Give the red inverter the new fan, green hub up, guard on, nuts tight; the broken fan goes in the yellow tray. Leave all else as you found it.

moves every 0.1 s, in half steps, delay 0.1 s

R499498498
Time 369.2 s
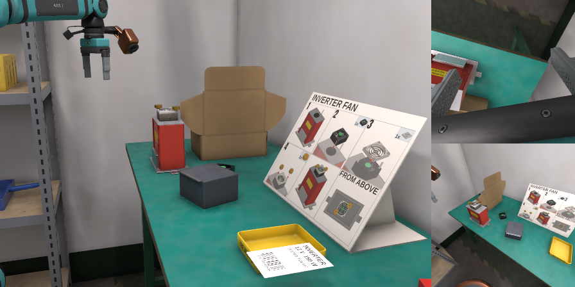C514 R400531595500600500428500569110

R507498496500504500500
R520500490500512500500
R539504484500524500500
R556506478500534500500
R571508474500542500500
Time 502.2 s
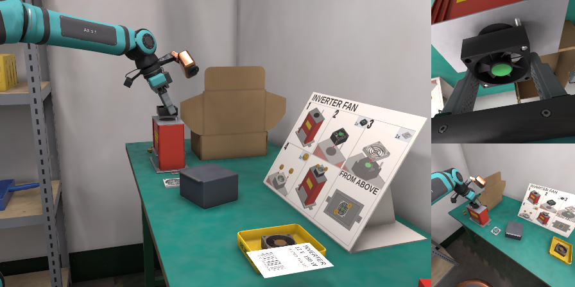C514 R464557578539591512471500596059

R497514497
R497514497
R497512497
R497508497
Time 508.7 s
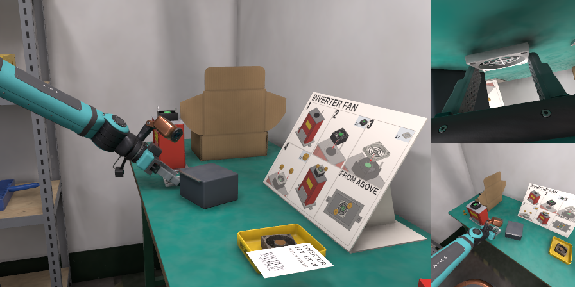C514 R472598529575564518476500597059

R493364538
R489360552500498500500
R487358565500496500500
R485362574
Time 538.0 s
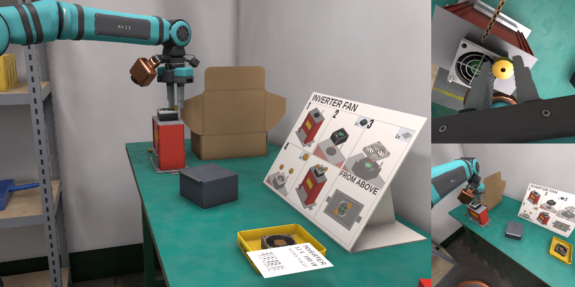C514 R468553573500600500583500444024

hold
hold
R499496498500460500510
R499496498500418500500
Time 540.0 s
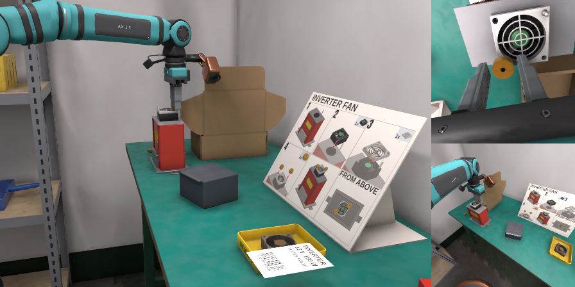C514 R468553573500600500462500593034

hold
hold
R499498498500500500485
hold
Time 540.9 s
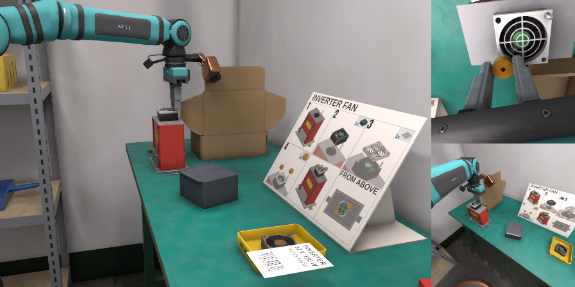C514 R468553573500600500460500592024

R497498499500616500500
R499498498499632498500
R499498498499636498500
R499498498500638500500
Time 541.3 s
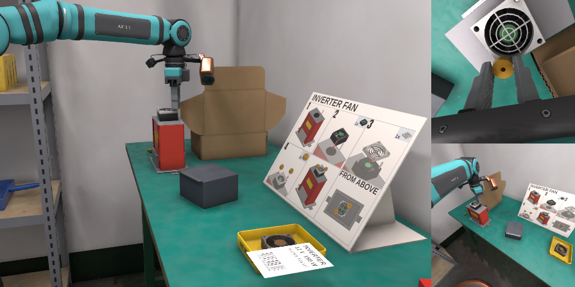C514 R468553573500600500517500599024

R499498498500638500500
R499498498500640500500
R497498499500640500500
R497498499500640500500
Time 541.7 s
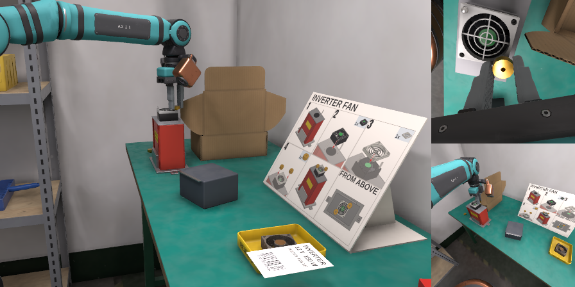C514 R468553573500600500579500561024

R497498499500640500500
R499498498500640500500
R499498498500640500500
R499498498500634500500
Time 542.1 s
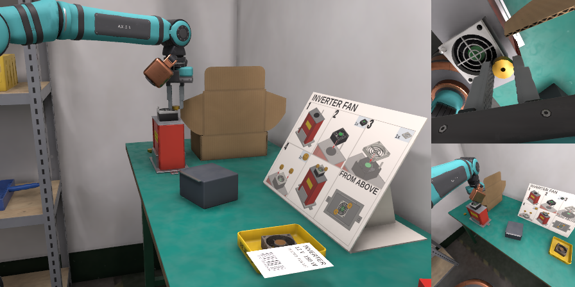C514 R468553573500600500600500491024

R499498498500598500500
R497498499500558500500
hold
hold
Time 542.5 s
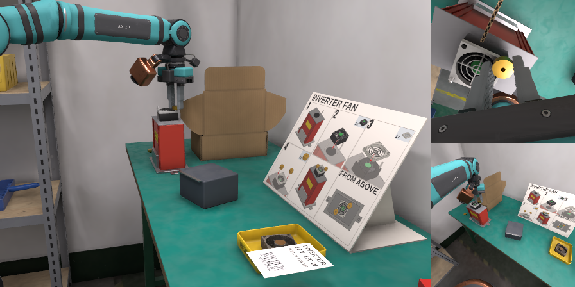C514 R468553573500600500582500443024

hold
hold
R499498498500458500510
R499498498500416500500
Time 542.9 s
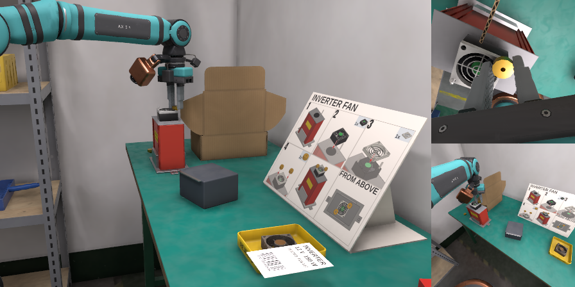C514 R468553573500600500581500442024

R499498498500382500500
R497498499500368500500
R498498501499362498500
R498498501499360498500
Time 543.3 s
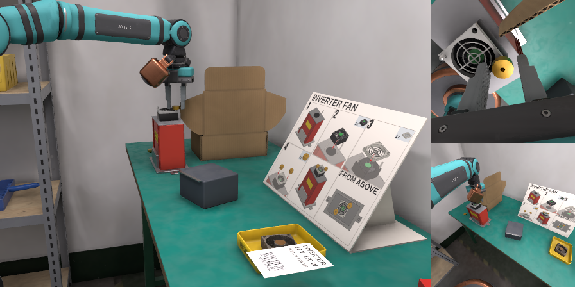C514 R469553573500600500600500497034

R497498499499360498500
R497498499500360500500
R499498498500360500500
R499498498500360500500
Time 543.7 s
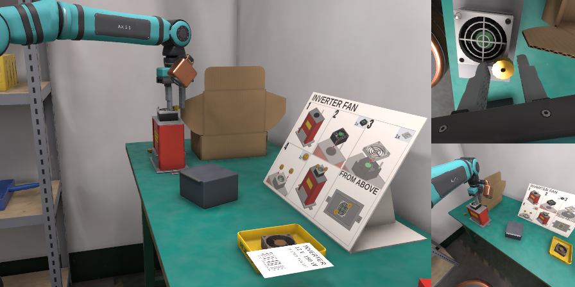C514 R468553573500600500575500566034

R499498498500360500500
R497498499500360500500
R497496499502360499500
R497498499502368499500
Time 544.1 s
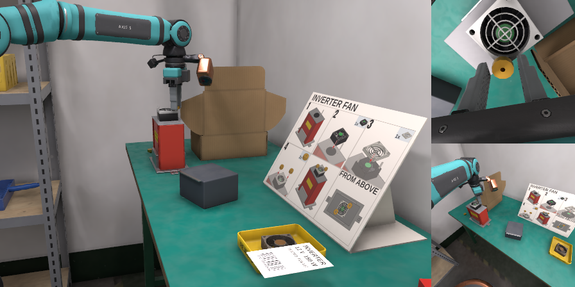C514 R469553573500600499510501599034

R497498499502402499500
hold
hold
R499496498
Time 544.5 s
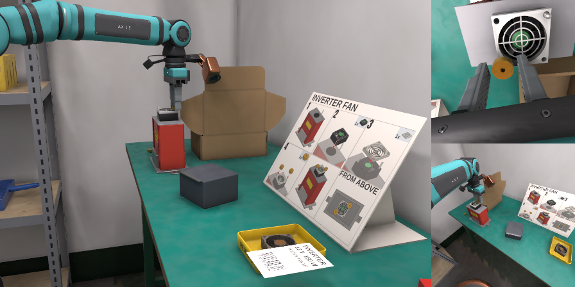C514 R468553573500600500460500592034

R499496498500498500500
hold
hold
R497498499500500500485
hold
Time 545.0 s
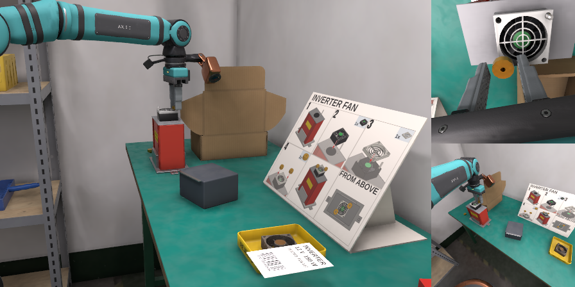C514 R469553573500600500459500591034

hold
hold
R497498499500506500500
R497498499500542500495
R497498499500582500500
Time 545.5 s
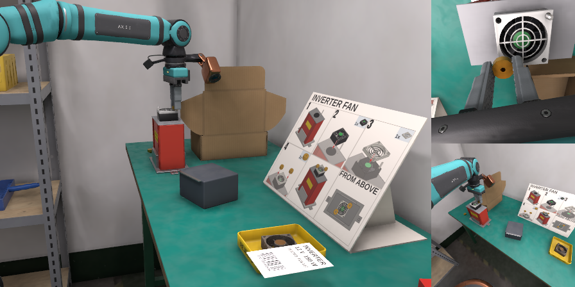C514 R468553573500600500459500591023

R497498499500616500500
R497498499500632500500
R497498499500636500500
R497498499500638500500
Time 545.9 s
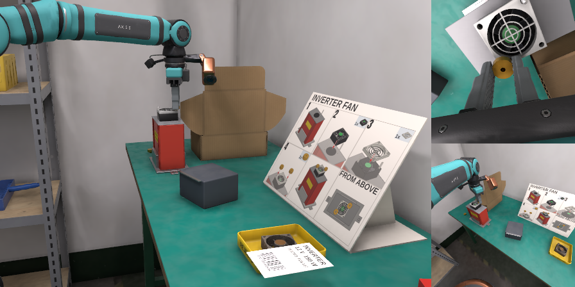C514 R468553573500600500508500600023

R497498499500640500500
R497498499500640500500
R497498499500640500500
R497498499500640500500
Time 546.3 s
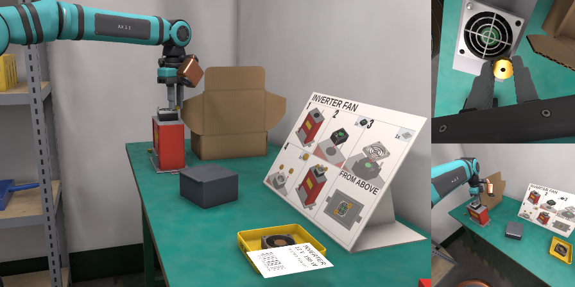C514 R468553573500600500573500568023

R497498499500640500500
R497498499500640500500
R497498499500640500500
R497498499500634500500
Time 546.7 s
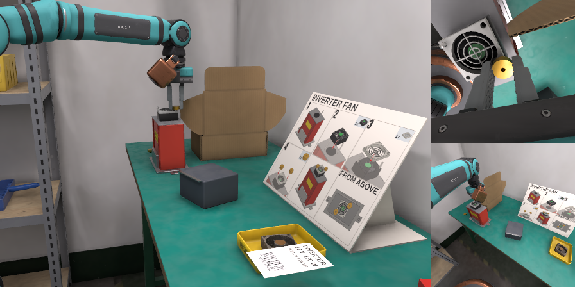C514 R468553573500600500600500500023

R497498499500598500500
R499498498500558500500
hold
hold
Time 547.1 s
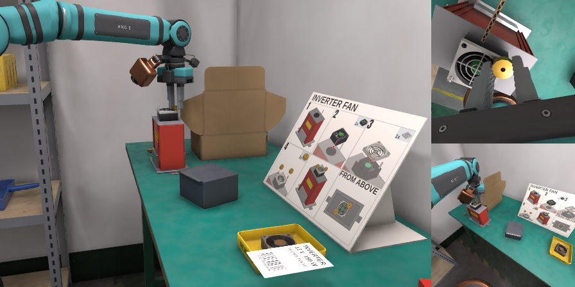C514 R468553573500600500583500445023

hold
hold
R498498501500458500511
R498498501500416500500
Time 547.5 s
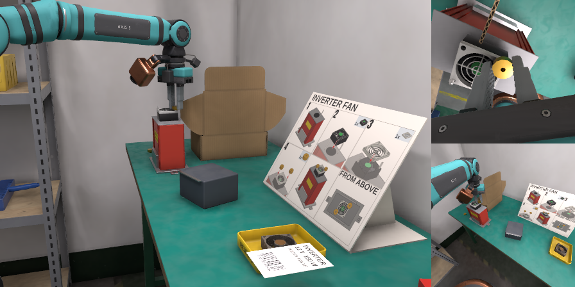C514 R468553573500600500581500442023

R497498499500382500500
R497496499500368500500
R499496498500362500500
R499496498500360500500
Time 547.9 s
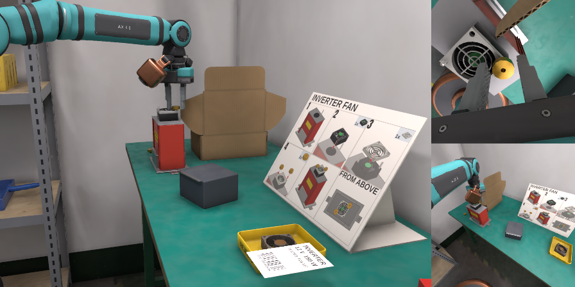C514 R468553573500600500599500488034

R499498498499360498500
R497498499499360498500
R497498499499360498500
R497498499500360500500
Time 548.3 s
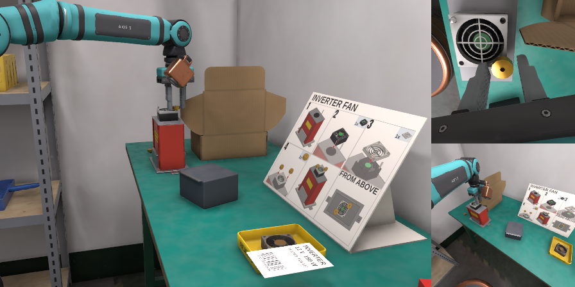C514 R469553573500600500581500559034

R497498499500360500500
R497498499500360500500
R497496499502360499500
R499496498502368499500
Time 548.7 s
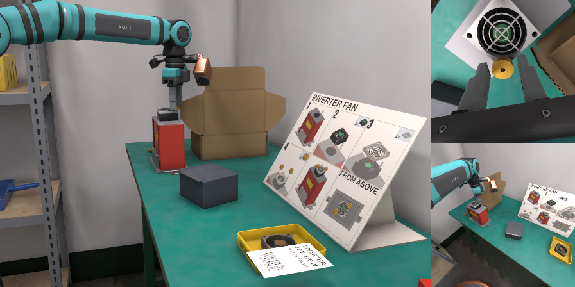C514 R468553573500600500519500598034

R499498498502402499500
R499498498
hold
hold
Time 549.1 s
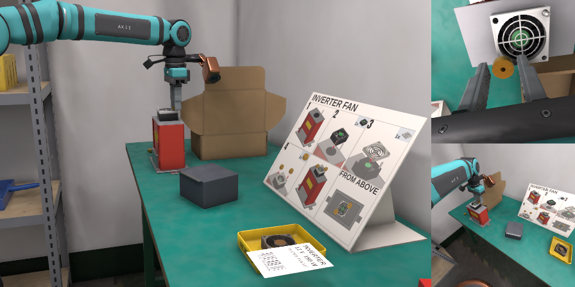C514 R469553573500600500462500592034

R497498499500498500500
hold
hold
R500498500500500500485
hold
